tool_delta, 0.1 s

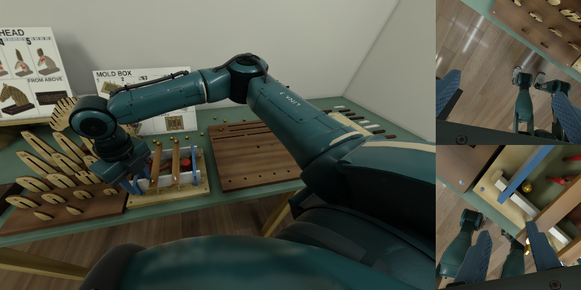R -216 348 222, 0 100 0, 42 0 91, 42. L -490 141 96, 0 100 0, 85 0 52, 110. Base. Head -31 43. Camera 439, 0 68 73, 100 0 0

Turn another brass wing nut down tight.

R488511500500500500501 L501500500 B500500500 E501500
